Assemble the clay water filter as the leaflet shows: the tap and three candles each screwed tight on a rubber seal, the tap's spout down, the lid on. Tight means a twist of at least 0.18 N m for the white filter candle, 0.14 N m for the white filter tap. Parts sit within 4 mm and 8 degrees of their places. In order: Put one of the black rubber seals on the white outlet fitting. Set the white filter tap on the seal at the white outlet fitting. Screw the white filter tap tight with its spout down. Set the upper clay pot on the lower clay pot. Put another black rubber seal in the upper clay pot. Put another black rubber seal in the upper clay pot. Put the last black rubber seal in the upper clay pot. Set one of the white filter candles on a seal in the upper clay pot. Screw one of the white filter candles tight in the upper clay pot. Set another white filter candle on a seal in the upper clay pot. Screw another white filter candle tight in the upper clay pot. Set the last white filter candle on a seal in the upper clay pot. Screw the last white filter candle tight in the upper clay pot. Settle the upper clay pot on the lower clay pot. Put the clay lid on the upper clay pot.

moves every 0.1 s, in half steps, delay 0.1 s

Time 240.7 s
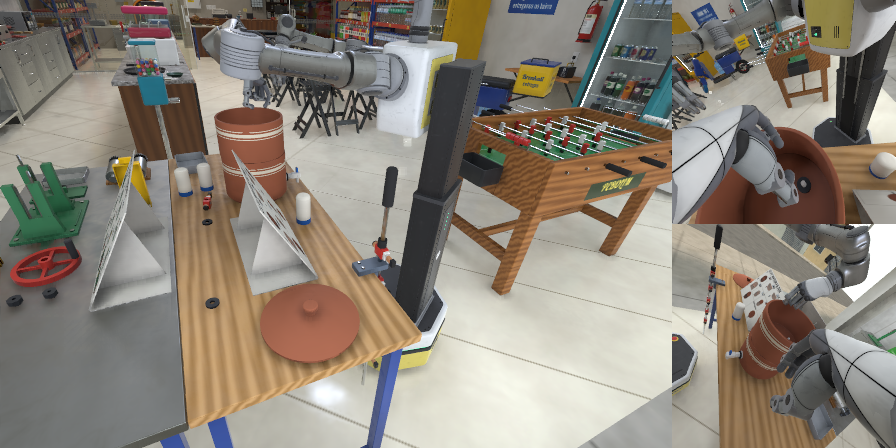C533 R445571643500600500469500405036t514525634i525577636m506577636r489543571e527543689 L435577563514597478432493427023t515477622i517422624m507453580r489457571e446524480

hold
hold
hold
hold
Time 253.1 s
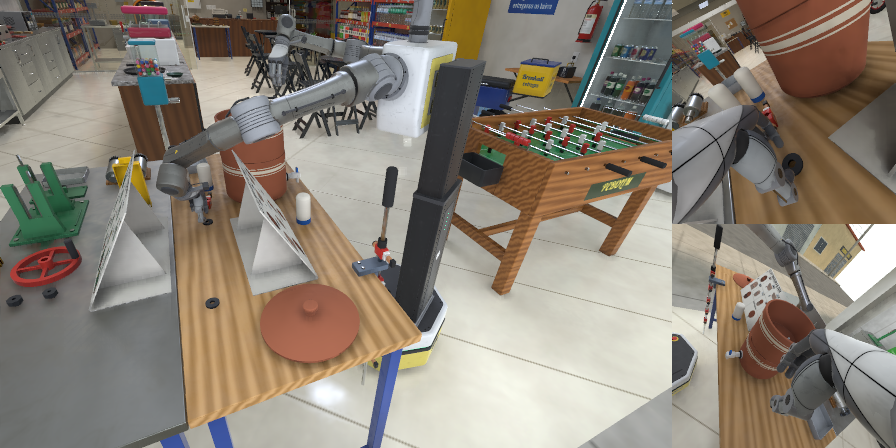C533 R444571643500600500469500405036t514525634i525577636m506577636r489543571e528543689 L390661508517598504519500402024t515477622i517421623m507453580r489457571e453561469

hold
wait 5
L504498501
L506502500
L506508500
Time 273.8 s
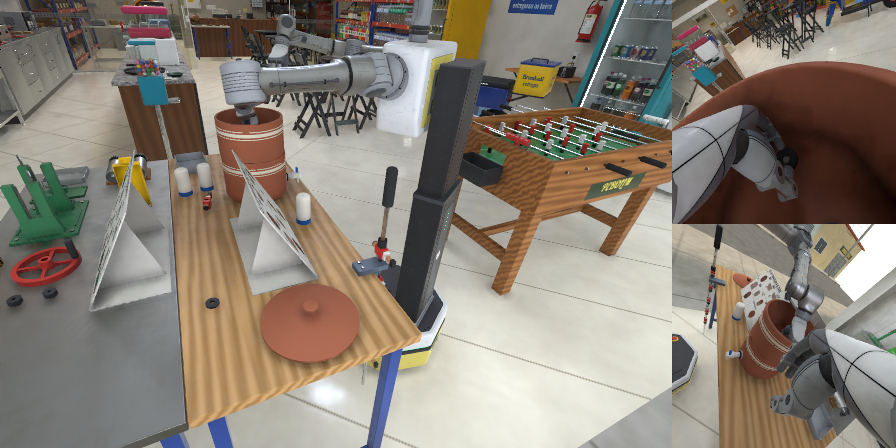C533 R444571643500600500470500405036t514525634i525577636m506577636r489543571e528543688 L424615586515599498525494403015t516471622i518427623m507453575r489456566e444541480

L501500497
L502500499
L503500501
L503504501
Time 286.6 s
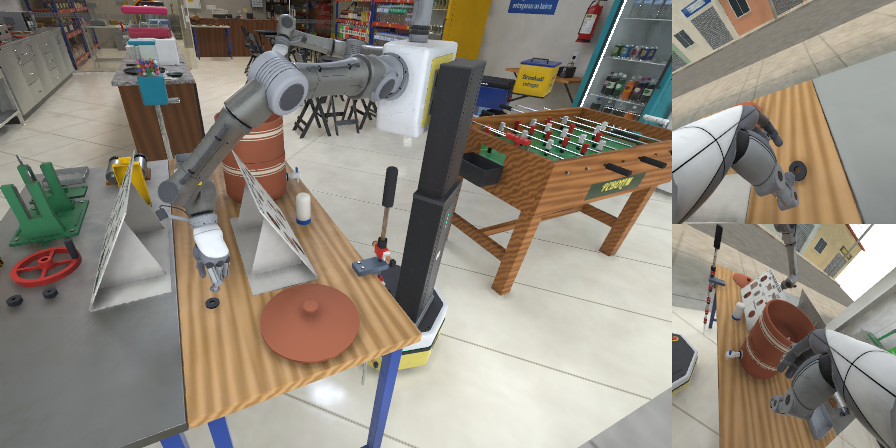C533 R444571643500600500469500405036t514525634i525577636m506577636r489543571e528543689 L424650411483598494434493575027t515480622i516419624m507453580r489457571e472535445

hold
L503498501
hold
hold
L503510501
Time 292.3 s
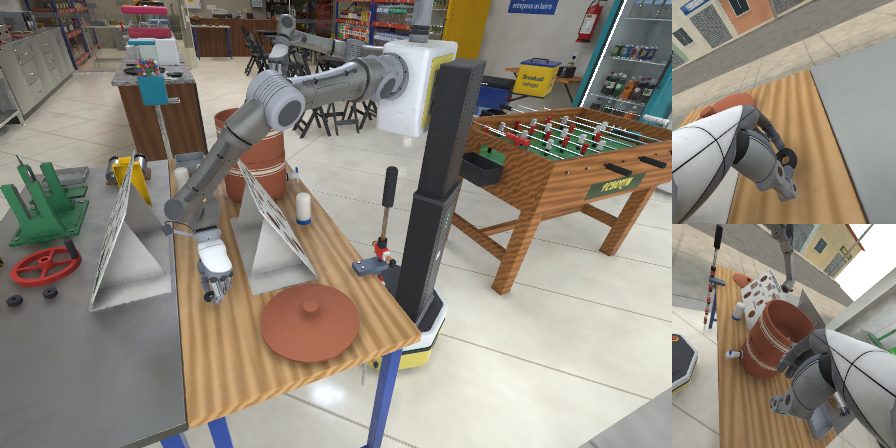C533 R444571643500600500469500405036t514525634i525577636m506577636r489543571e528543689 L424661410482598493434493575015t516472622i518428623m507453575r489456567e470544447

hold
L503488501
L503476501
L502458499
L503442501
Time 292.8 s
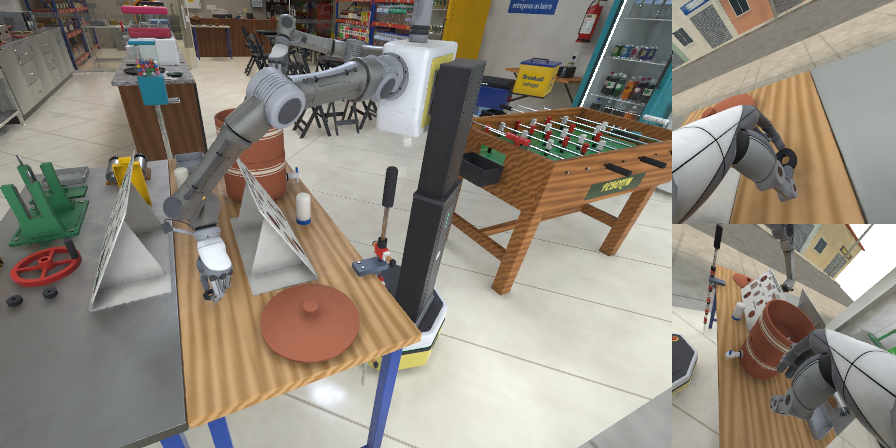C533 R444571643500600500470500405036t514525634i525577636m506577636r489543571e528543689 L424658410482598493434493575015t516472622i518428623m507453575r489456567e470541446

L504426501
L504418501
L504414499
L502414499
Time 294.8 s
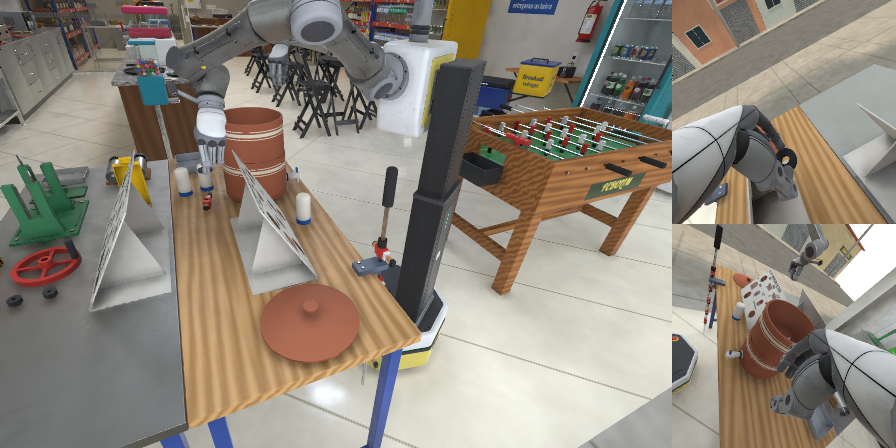C533 R444571643500600500469500405036t514525634i525577636m506577636r489543571e527543688 L420588452481598498465495593015t516472622i518428623m507453575r489456567e491499444

L491480620500530500500
L491482620499530498500
L491482620499530498500
L491482620500530500500
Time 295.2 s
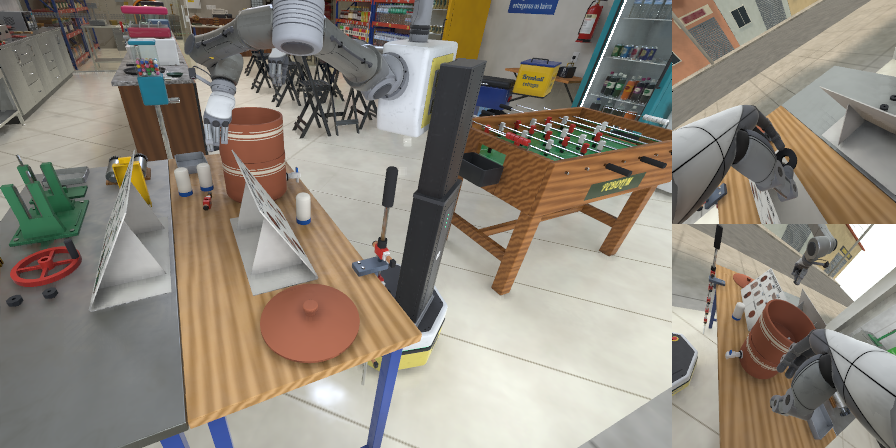C533 R444571643500600500469500405036t514525634i525577636m506577636r489543571e527543688 L418583478481598501487497599015t516472622i518428623m507453575r489456567e482507446

L493482620500530500500
L493482622500530500500
L491482622500530500500e419552564
L491484622498530501500e424520577
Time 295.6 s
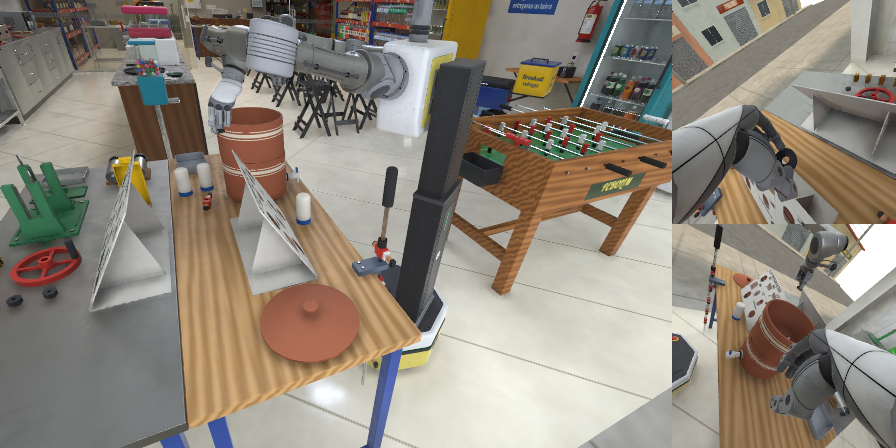C533 R444571643500600500469500405036t514525634i525577636m506577636r489543571e528543688 L415579504482598504509497600015t516472622i518428623m507453575r489456567e466520453

L491486622498530501500e431498585
L493488622500530500500e437498589
L493492622500532500500e444492591
L495496619500532500500e453478592
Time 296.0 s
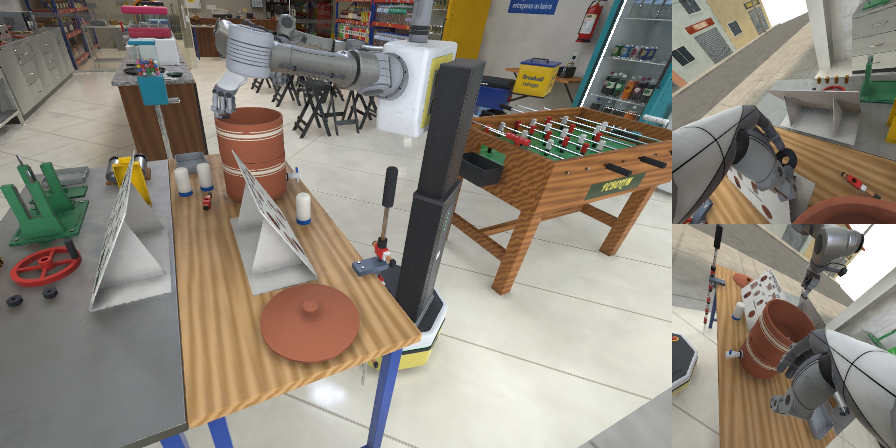C533 R444571643500600500469500405036t514525634i525577636m506577636r489543571e528543689 L413577531483598506531499595015t516472622i518428623m507453575r489456567e451522470

L493500613500530500500e462470593
L492506607500528500500e470466592
L496520589501522502500e478472580
L498536565501516502500e482492562
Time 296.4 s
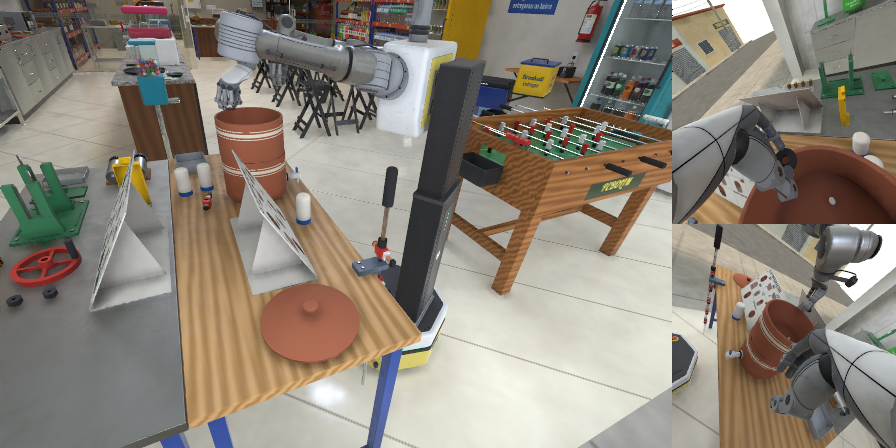C533 R444571643500600500469500405036t514525634i525577636m506577636r489543571e528543689 L410577556486599509552500586015t516472622i518428623m507453575r489456567e443515490

L500554534502510499500
L500568513
L503572501
L504564501
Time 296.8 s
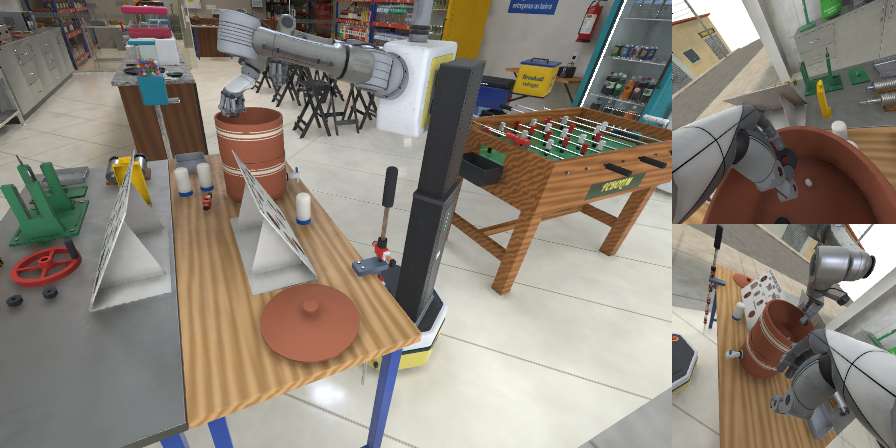C533 R445571643500600500470500405036t514525634i525577636m506577636r489543571e528543689 L410588565487599509558500581015t516472622i518428623m507453575r489456567e440517499

L504546501
L504528501
L504514501
L504506499
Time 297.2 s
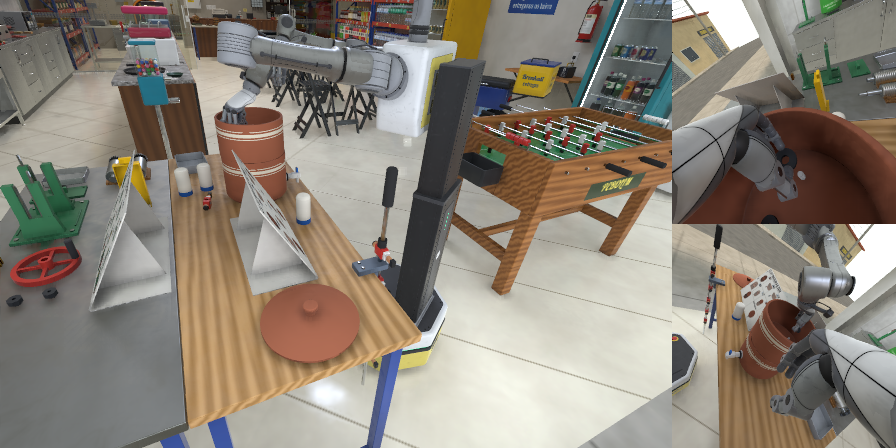C533 R444571643500600500469500405036t514525634i525577636m506577636r489543571e528543689 L410599565486599510558500581015t516472622i518428623m507453575r489456567e438523500

hold
hold
hold
L503520501506500500500
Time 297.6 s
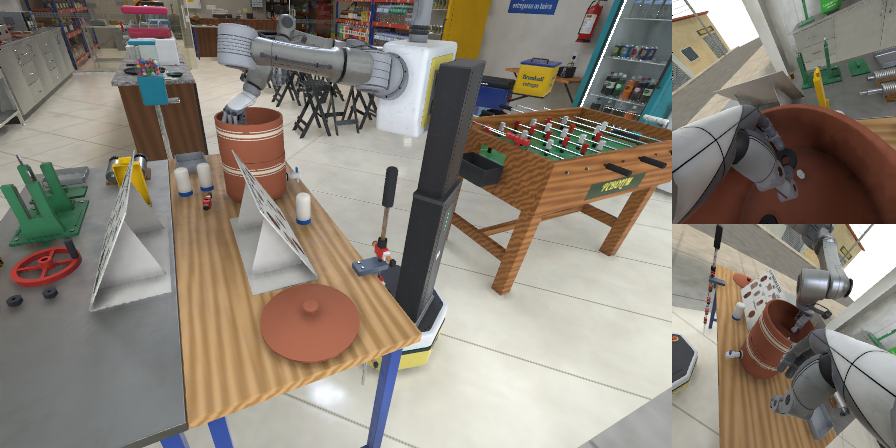C533 R444571643500600500469500405036t514525634i525577636m506577636r489543571e528543689 L410601565487599510558500581015t516472622i518428623m507453575r489456567e438523500

L501544502513500500500
L501552502515502499500
L500546500513502500500
L502534499506500500500
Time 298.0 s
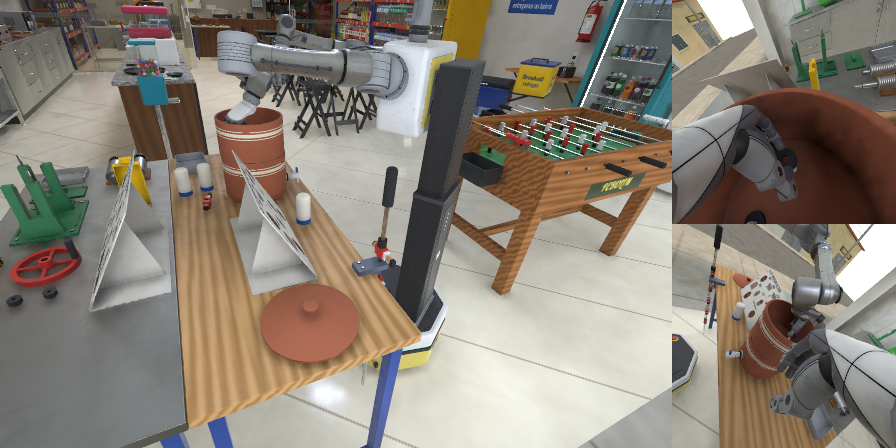C533 R444571643500600500469500405036t514525634i525577636m506577636r489543571e528543689 L409610566487597518559492581015t516472622i518428623m507453575r489456567e438527498

L504522501
L503510501
hold
L503500501
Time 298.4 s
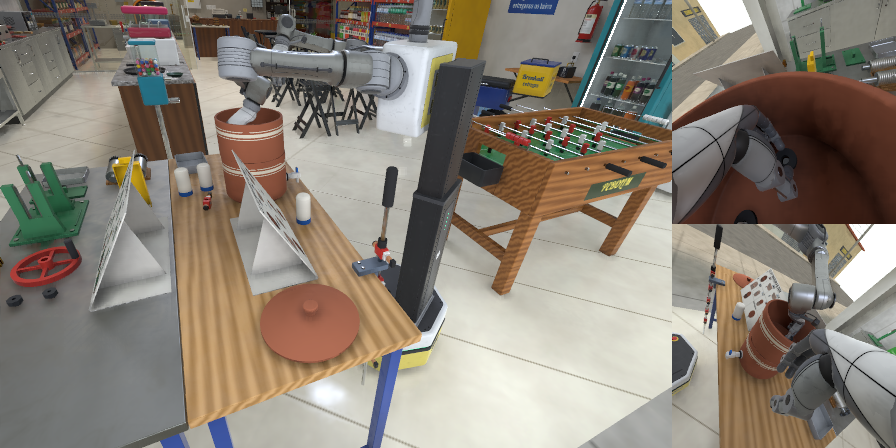C533 R444571643500600500469500405036t514525634i525577636m506577636r489543571e528543689 L409614566487597520559491580015t516472622i518428623m507453575r489456567e438530498

hold
L505500502
hold
L506500500
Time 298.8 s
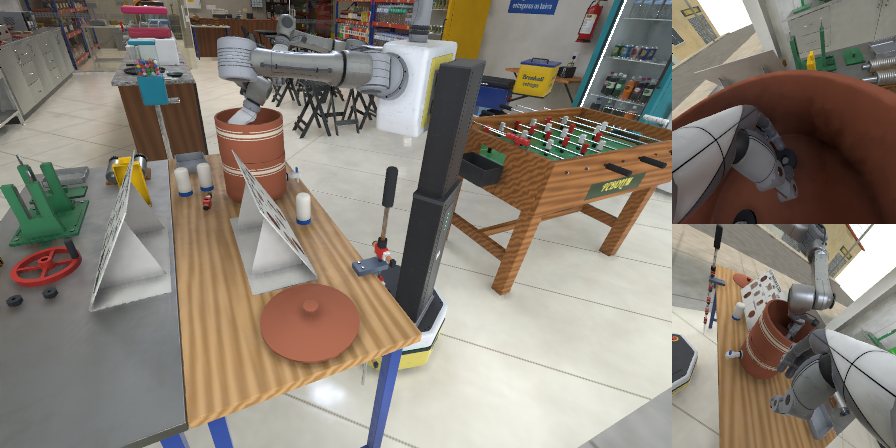C533 R444571643500600500469500405036t514525634i525577636m506577636r489543571e528543689 L409615566487597520559491581015t516472622i518428623m507453575r489456567e438531498

hold
L503498497
L501500497
hold
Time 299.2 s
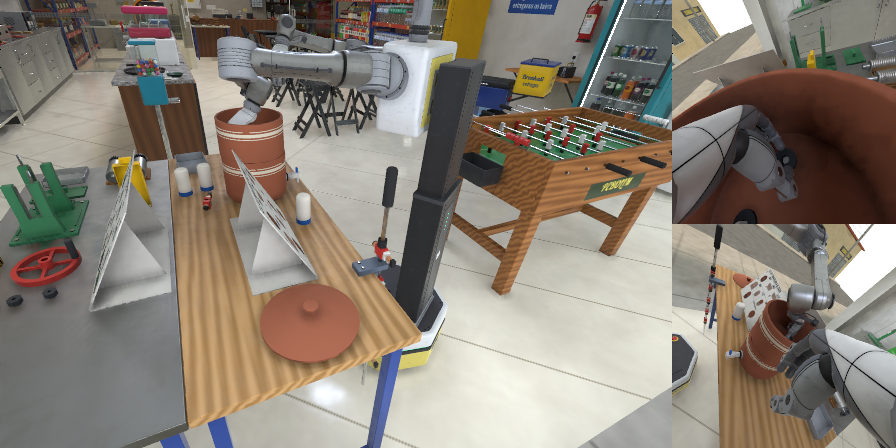C533 R444571643500600500469500405036t514525634i525577636m506577636r489543571e528543689 L409615566487597520559491581015t516472622i518428623m507453575r489456567e438531498

L503500501
L503502503
L503504503
L503502501
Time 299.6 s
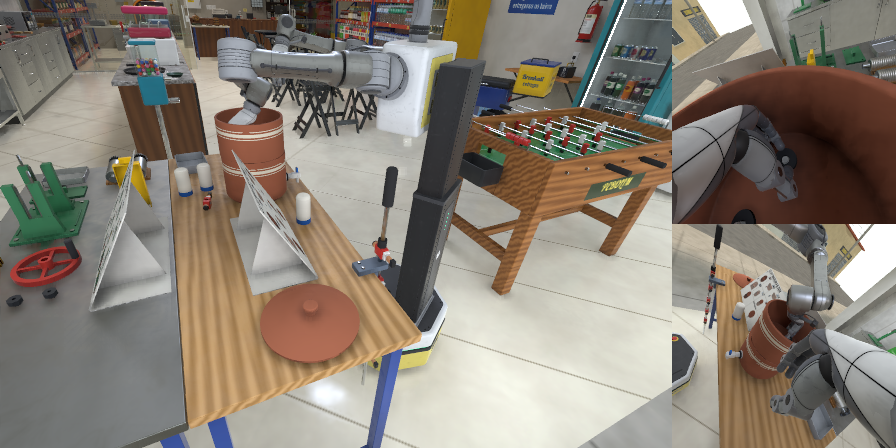C533 R444571643500600500469500405036t514525634i525577636m506577636r489543571e528543689 L409616566487597520559491581015t516471622i518428623m507453575r489456567e438531498

hold
hold
hold
L504500501
L503504501
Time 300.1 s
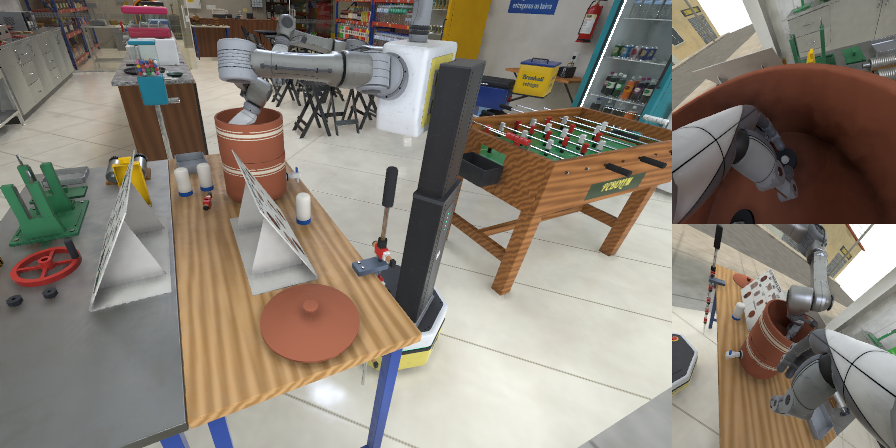C533 R444571643500600500469500405036t514525634i525577636m506577636r489543571e528543689 L409617566487597520559491581014t516471622i518428623m507453575r489456567e438532498

L503508501
L502510499
L504508499
L504506501
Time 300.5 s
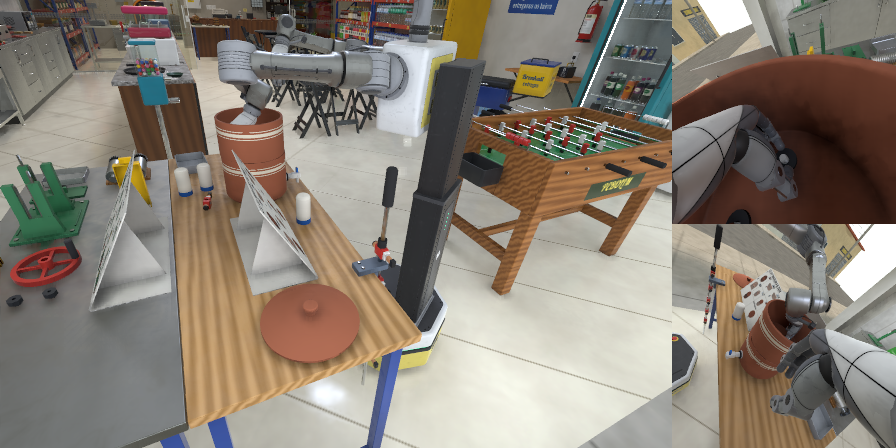C533 R444571643500600500469500405036t514525634i525577636m506577636r489543571e528543689 L409619566487597520559491581014t516471622i518428623m507453575r489456567e437533499

hold
hold
hold
Li500501500
Lt500501500i500501500
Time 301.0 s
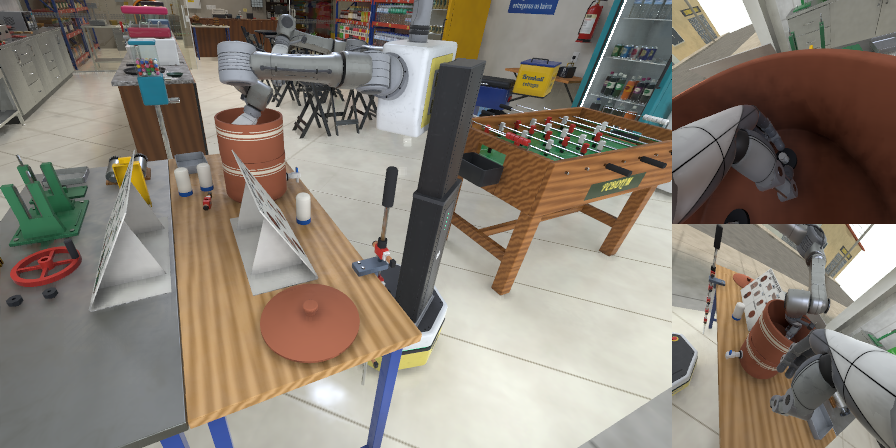C533 R444571643500600500469500405036t514525634i525577636m506577636r489543571e528543689 L409620566487597520559491581014t516471622i518428623m507453575r489456567e437533499

Li500499500
hold
Lt500502500i500498500
hold
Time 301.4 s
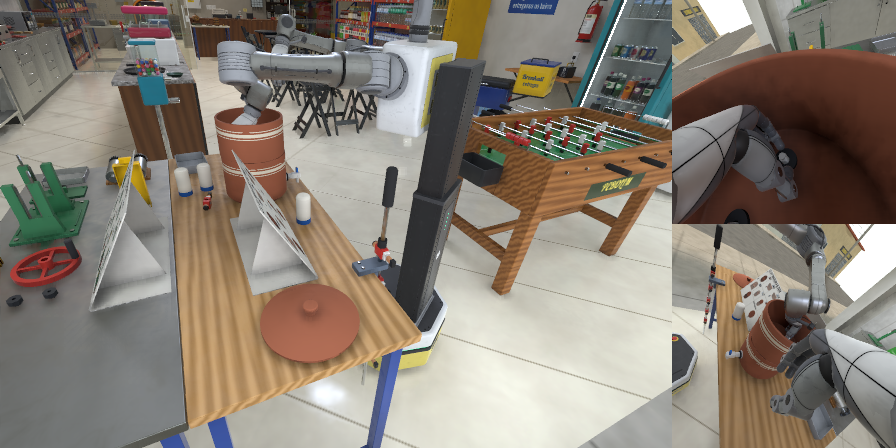C533 R444571643500600500469500405036t514525634i525577636m506577636r489543571e528543689 L409620566487597520559491581016t516472622i518427623m507453575r489456567e437533499

Lt499504500i499497500
Li499497500m500500502r500501502
Lm500500504r500501503
Li500498500
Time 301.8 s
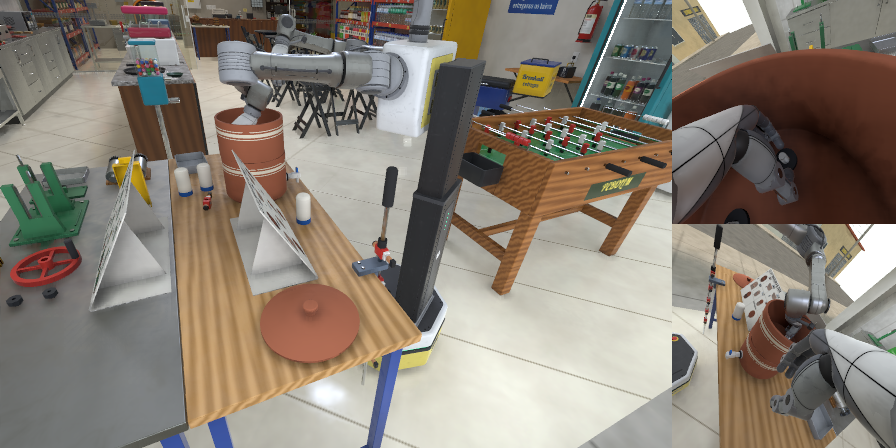C533 R444571643500600500469500405036t514525634i525577636m506577636r489543571e528543689 L409620566487597520559491580020t515475622i517424623m507453576r489456567e437533499

Li500498500r500500502
Li500498500
hold
Li500498500
Li500497500
L502496499
L502488499
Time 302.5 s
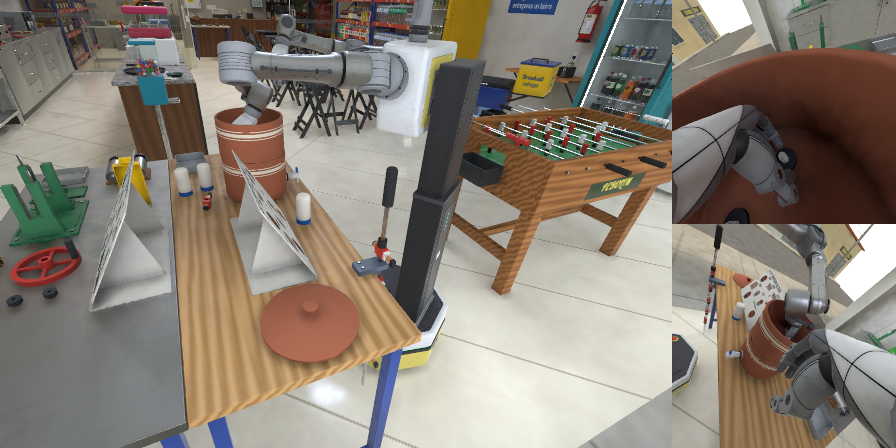C533 R444571643500600500469500405036t514525634i525577636m506577636r489543571e528543689 L410620566487597520559491581022t515476622i517423623m507453579r489457570e437533499

L502474499
L501460497i499498500
L501448497500502500500
L501438497500508500500
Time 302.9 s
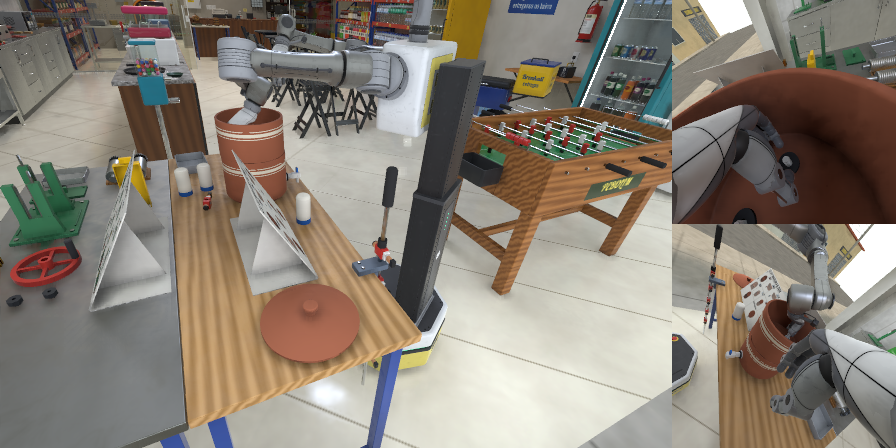C533 R444571643500600500469500405036t514525634i525577636m506577636r489543571e528543689 L410614566487597520559491580022t515476622i517423623m507453579r489457570e438531498

L499426498500516500500
L499414498500526500500e517448470
L499406498500534500500
L499402496500538500500i499496501
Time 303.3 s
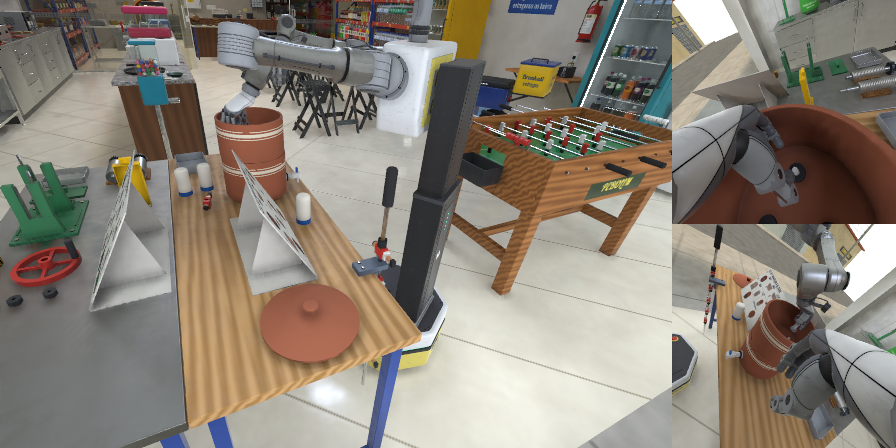C533 R445571643500600500469500405036t514525634i525577636m506577636r489543571e528543689 L410598566490597522570491571021t515476622i517424623m507453579r489457570e440522493

L499402496500538500500
L502418499502532499500i500501500
L503438501500522500500r500500501
L503460501500512500500m500500501
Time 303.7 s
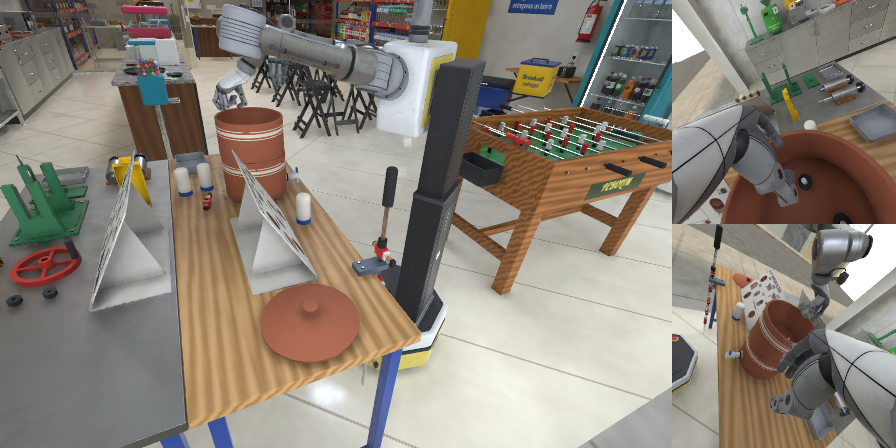C533 R444571643500600500470500405036t514525634i525577636m506577636r489543571e527543688 L409579565496597523585491551023t515476622i517421624m507453579r489457570e446513483

L503478503
L503492501
hold
hold
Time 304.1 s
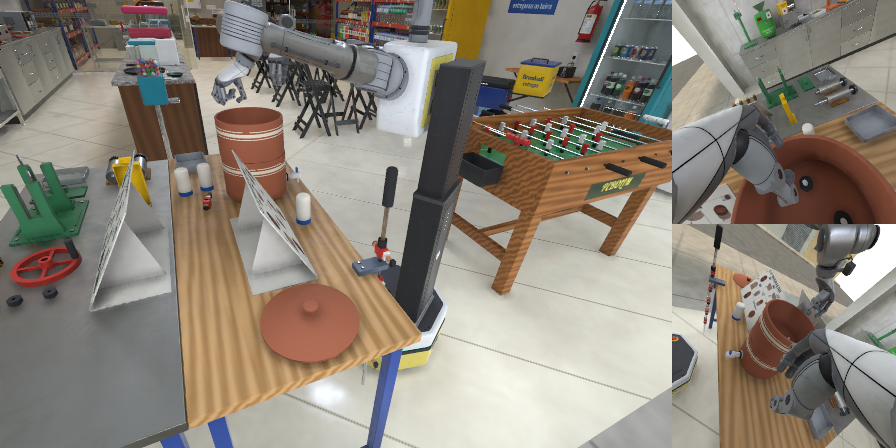C533 R444571643500600500469500405036t514525634i525577636m506577636r489543571e527543688 L409576566497597524587491548022t515476622i517422624m507453580r489457571e448511481

hold
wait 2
Lt500501501i500499502
Lt499506506i499491507
Lt496517512i499479512
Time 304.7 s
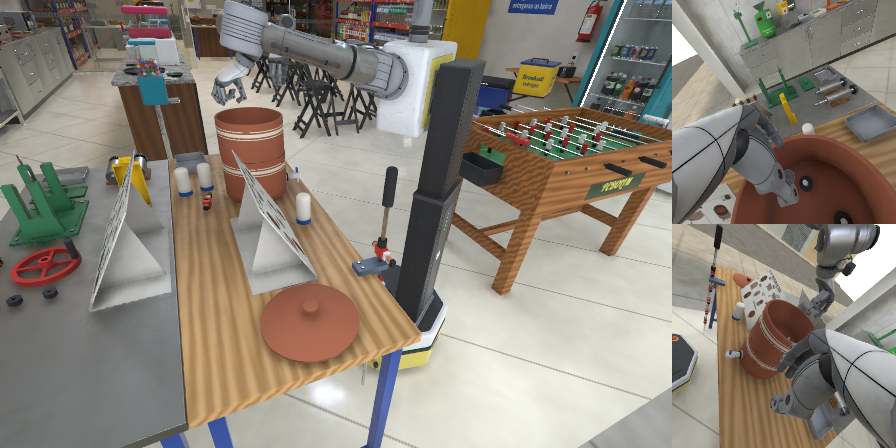C533 R444571643500600500469500405036t514525634i525577636m506577636r489543571e527543689 L409576566497597524587491549023t515477623i517421625m507453580r489457571e448511481

Lt495528510i500471509
Lt495526505i500476503
Li501488499
Lt499507499
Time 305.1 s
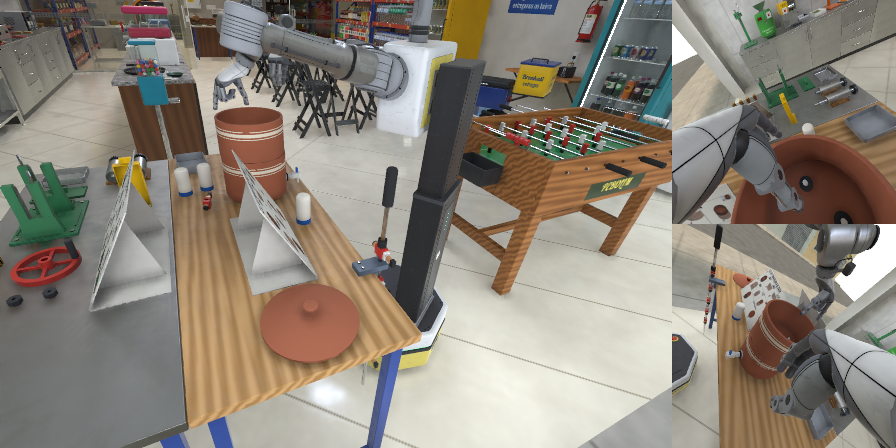C533 R444571643500600500469500405036t514525634i525577636m506577636r489543571e527543689 L409576566497597524587491549067t509505634i516390635m507453580r489457571e448511481

Lt499503499
hold
L508498497500498500500t501496500i500503501
L512498493499492498500t501492501i500506501
L524498485499480496500t502489501i500509501
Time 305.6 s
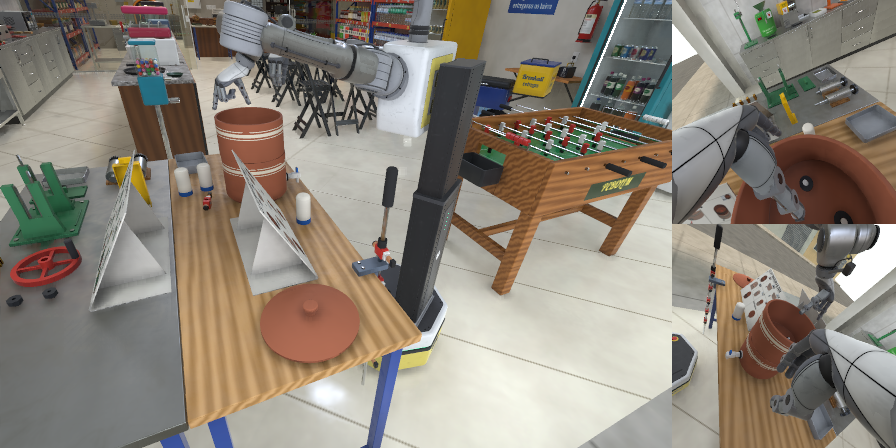C533 R444571643500600500469500405036t514525634i525577636m506577636r489543571e528543688 L410576566497597524587491549071t509509633i516389635m507453580r489457571e448511481

L540498475499464496500t502489500i500510500
L555498465498452494500t502490500i500510500
L566498459497442492500t500501500i499500500
L571498455497436491500t500495500i500506500m500500498r500500499
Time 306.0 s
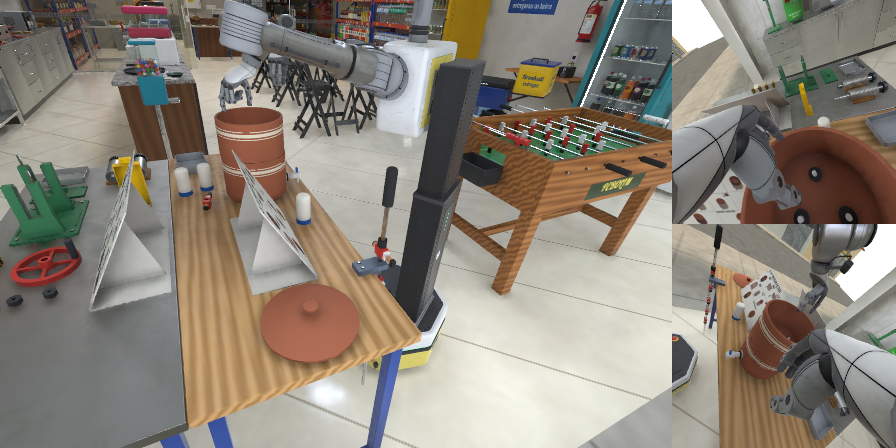C533 R444571643500600500470500405036t514525634i525577636m506577636r489543571e528543688 L417576560494597522572489569051t511495634i517401636m507453580r489457571e448511482

L570498453496434489500t500499500i500500499m500499500r500500501e496494512
L569500451496434489500i500503500e502480510
L569498451497434491500t500498500i500502500m500500501r500500501e508472504
L572498452497434491500t500497500i500505500r500500499e508482499
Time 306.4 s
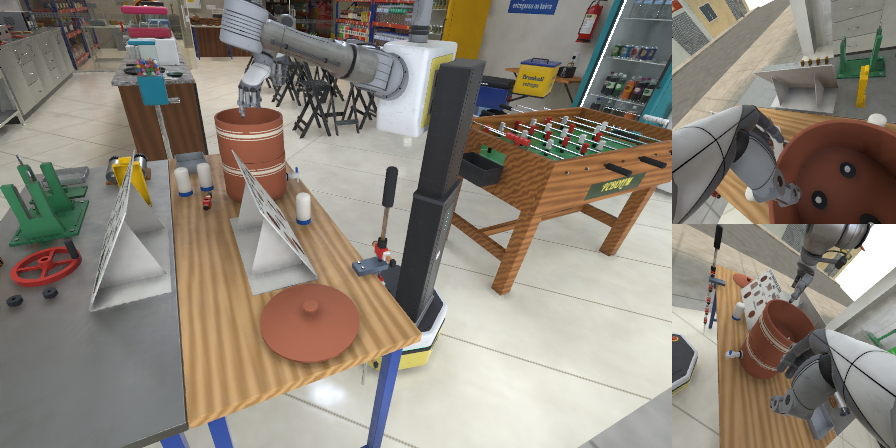C533 R444571643500600500469500405036t514525634i525577636m506577636r489543571e527543688 L431576550491598517530486594048t511493634i516404635m507453580r489457572e448509483

L572498452496434489500t500501500i500501500r500500499
L569502451496434489500i500499500
L569506449496434489500t500496500i500504500m500500499
L569512451498436488500t500501500i500501500m500500501
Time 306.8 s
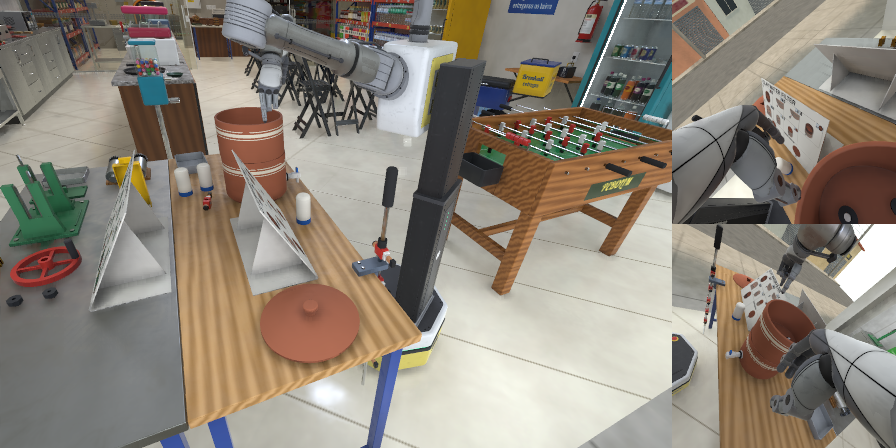C533 R444571643500600500469500405036t514525634i525577636m506577636r489543571e527543688 L446576539490599510481488597047t511493634i516406636m507453580r489457571e451507478

L569520451498436488500m500500501
L569528451498434488500t500501500m500500501
L570532453498434488500t500499500
L568536454498436490500
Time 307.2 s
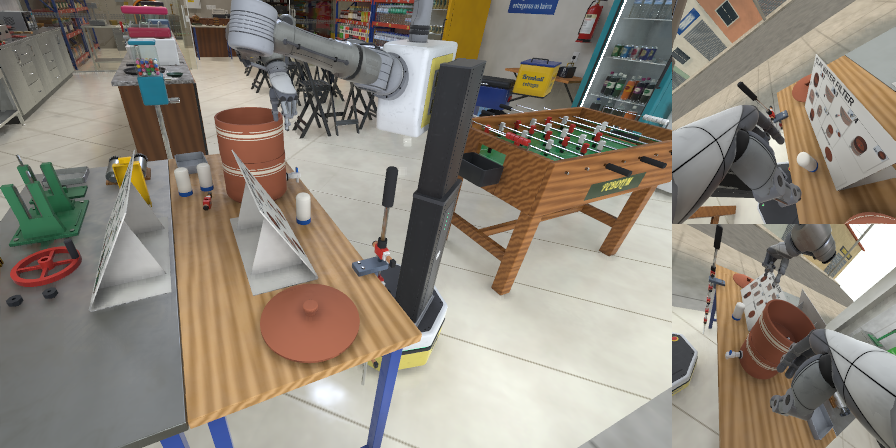C533 R444571643500600500469500405036t514525634i525577636m506577636r489543571e527543688 L460581528493600504437492577046t511493634i516408636m507453581r489457571e457511467

L564538453498438490500
L556544460499446492500
L544552469498458494500
L529564481499474496500
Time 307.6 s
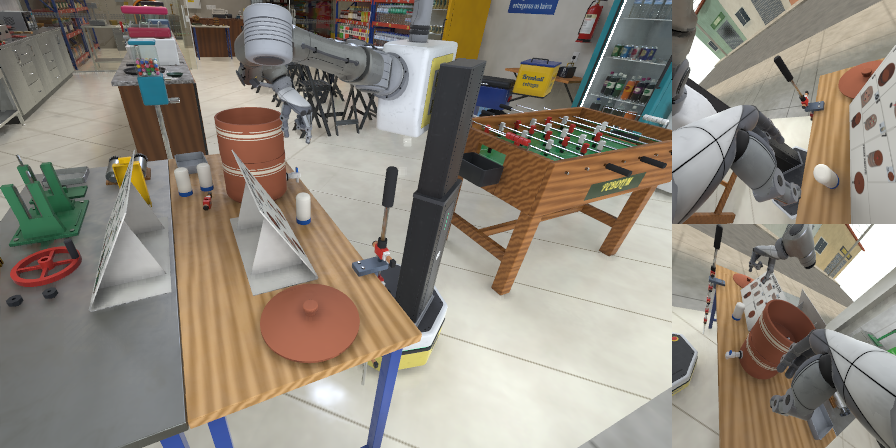C533 R444571643500600500469500405036t514525634i525577636m506577636r489543571e527543688 L474590518498600501409498542045t512491634i516407636m507453581r489457571e467513454

L514574493501488497500
L506578498501496497500
L504580501
L504576501
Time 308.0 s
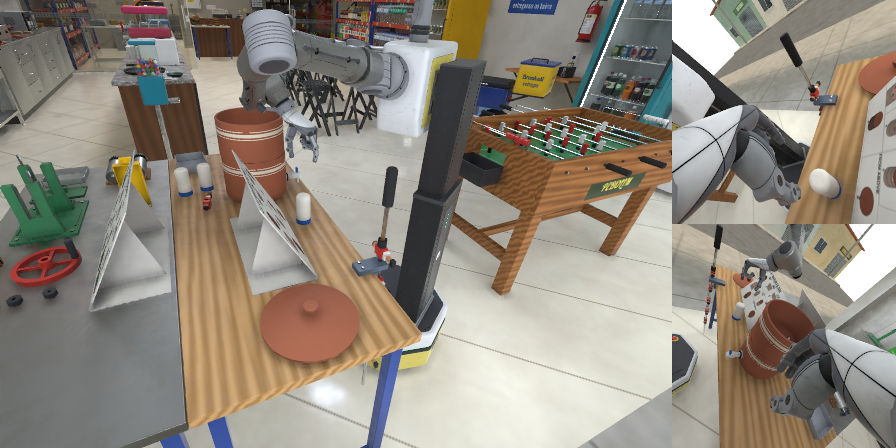C533 R444571643500600500469500405036t514525634i525577636m506577636r489543571e527543688 L477606515500600500405500531045t512491634i516407636m507453581r489457571e466517454

L504570499e467524527
L502556499
L503538501
L504522501
